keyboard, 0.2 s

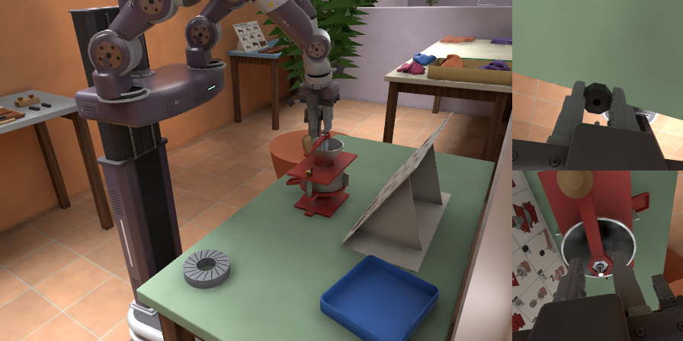R 164 359 991, 10 98 15, -82 0 57, 32. L 188 508 1259, 0 100 -1, -44 -1 -90, 28. Base. Camera 622, -2 44 90, 100 4 0

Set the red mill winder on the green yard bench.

L> d1 f35 w27 e9 l1 x28
